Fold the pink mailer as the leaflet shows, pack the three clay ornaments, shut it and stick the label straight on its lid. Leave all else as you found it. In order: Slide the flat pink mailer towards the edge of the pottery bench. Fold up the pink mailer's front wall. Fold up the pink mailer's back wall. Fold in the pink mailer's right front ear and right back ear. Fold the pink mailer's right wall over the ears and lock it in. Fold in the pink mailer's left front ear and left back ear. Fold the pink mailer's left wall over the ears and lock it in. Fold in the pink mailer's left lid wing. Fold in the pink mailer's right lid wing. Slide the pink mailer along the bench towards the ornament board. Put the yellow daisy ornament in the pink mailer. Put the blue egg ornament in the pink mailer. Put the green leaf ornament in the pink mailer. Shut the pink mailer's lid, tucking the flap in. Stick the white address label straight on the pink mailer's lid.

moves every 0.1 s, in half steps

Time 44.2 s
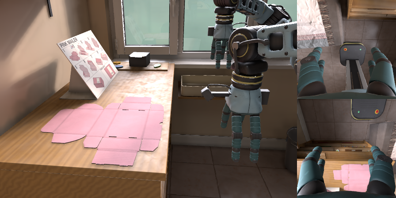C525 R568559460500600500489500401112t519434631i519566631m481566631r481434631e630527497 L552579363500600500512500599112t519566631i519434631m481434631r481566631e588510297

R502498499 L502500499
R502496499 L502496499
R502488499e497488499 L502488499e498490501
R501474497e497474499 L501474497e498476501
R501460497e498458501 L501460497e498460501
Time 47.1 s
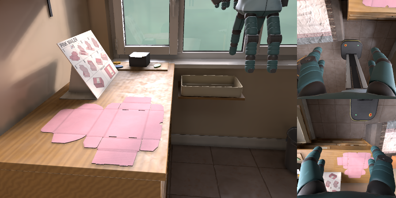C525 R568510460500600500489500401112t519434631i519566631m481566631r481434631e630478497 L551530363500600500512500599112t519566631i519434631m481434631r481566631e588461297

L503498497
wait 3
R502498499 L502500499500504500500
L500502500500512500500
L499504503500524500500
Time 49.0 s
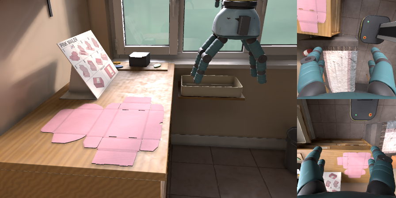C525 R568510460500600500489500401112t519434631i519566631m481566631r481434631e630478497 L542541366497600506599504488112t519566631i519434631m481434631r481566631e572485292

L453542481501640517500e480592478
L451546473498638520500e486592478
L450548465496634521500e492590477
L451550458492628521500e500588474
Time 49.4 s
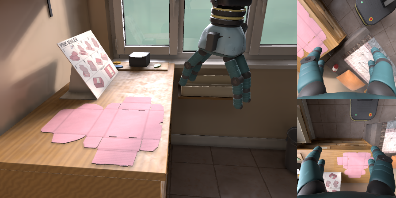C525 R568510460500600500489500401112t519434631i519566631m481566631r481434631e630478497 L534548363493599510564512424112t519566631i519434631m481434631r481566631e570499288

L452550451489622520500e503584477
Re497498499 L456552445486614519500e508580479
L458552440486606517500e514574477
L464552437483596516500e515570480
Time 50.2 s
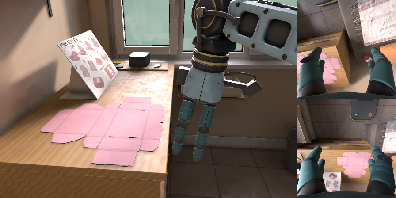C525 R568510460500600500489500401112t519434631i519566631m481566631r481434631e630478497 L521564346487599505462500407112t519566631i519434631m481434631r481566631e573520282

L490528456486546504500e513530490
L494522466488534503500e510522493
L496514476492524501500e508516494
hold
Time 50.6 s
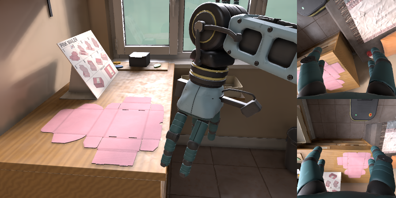C525 R568509460500600500489500401112t519434631i519566631m481566631r481434631e630478497 L520568340486599502443494418112t519566631i519434631m481434631r481566631e575524280

hold
L501500497
L502500499
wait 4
L504498498
hold
hold
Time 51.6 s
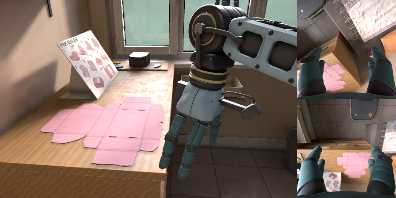C525 R568510460500600500489500401112t519434631i519566631m481566631r481434631e630478497 L520568339487599501441493419112t519566631i519434631m481434631r481566631e576524280

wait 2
R501500497
R496506491496498502500
R489514481491494504500
R479524468485488506500
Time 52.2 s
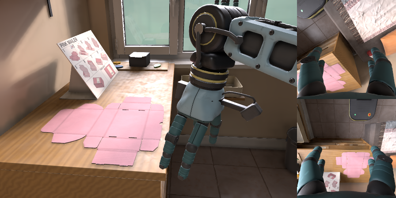C525 R567511458500600497490497401112t519434631i519566631m481566631r481434631e630478497 L520568339487599501441493419112t519566631i519434631m481434631r481566631e576524280

R471534454477484508500
R463544440472480510500
R456552425464478513500
R452558410458476518500
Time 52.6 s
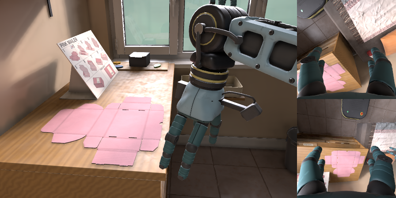C525 R560518449496598483501483402112t519434631i519566631m481566631r481434631e627480498 L520568339487599501441493419112t519566631i519434631m481434631r481566631e576524280

R448560396449476522500e474526505
R445560384441478526500
R444558376437480530500
R442554373432486534500
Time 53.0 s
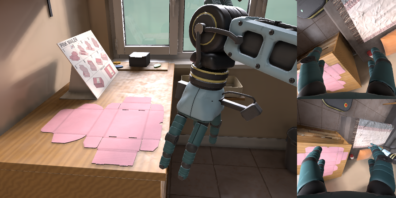C525 R551527430487588454516456412112t519434631i519566631m481566631r481434631e622484498 L520568339486599501441493419112t519566631i519434631m481434631r481566631e576524280

R441548375429494538500
R440540382426502541500
R435534397425514544500e475560509
R433530416428526545500
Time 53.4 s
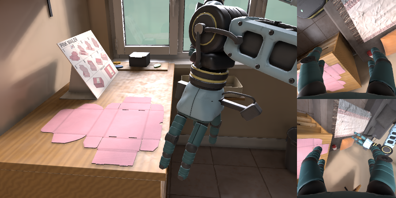C525 R541533412472560425528431433112t519434631i519566631m481566631r481434631e617492500 L520568339487599501441493419112t519566631i519434631m481434631r481566631e576524280

R429530442433540547500
R426524471443552549500
R424508501457562560500e486566504 L503498501
R421474528478570575500e487556501
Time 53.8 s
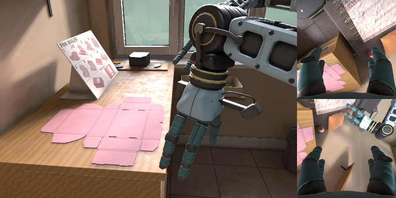C525 R528535406441525424534422448112t519434631i519566631m481566631r481434631e615502500 L520568339487599501441493419112t519566631i519434631m481434631r481566631e576524280

R422440552506578589500e487544499
R428420575537586589500e482538495
R442420593561590576500e481532491
R461432606579594557500e482528493
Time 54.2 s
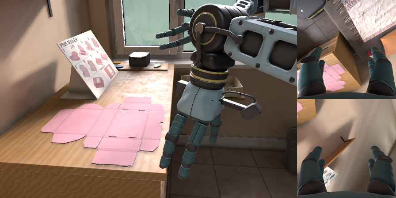C525 R516523418409500459536450421112t519434631i519566631m481566631r481434631e613508500 L520568339487599502441493419112t519566631i519434631m481434631r481566631e576524280

R481448611592592536500e479524492
R497452604599584518500e475516489
R506450589605572500500e475508487
R510448572605558485500e471500484
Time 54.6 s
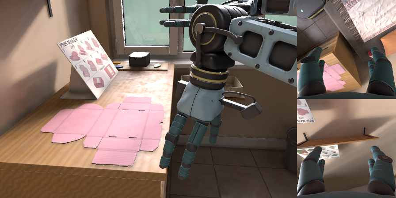C525 R515515434400500500500501400112t519434631i519566631m481566631r481434631e610511499 L520568339487599502441493419112t519566631i519434631m481434631r481566631e576525280

R506454559600546469500e468498481
R500470546593532453500e463496479
R494492537584520437500e461494476 Le497498503
R494512527574506424500e462494473
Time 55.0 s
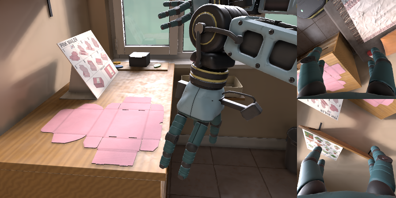C525 R514512442404518522490550414112t519434631i519566631m481566631r481434631e606510496 L520568339487599501441493419112t519566631i519434631m481434631r481566631e576524280

R499532513561494414500e457498471
R509556505544482406500e459504472
R518590501525478402500e464516472
R526630504500482400500e473530477
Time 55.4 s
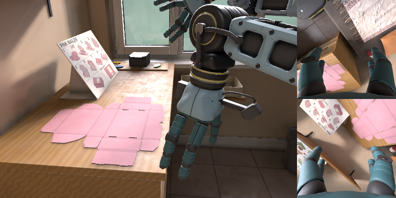C525 R515522444421557523526565428112t519434631i519566631m481566631r481434631e600511492 L520568339486599502441493419112t519566631i519434631m481434631r481566631e576524280

R536664508477494403500
R549686511462510408500
R558684514456524414500
R562666512459530426500
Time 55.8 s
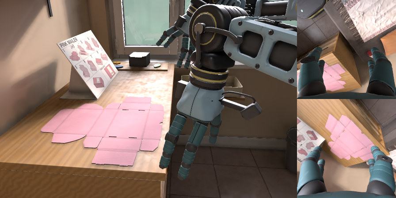C525 R523551445459590512547532418112t519434631i519566631m481566631r481434631e599518491 L520568339486599502441493419112t519566631i519434631m481434631r481566631e576524280

R559634509466530438500
R550600504475524452500
R538566501484518468500
R524538500489510481500
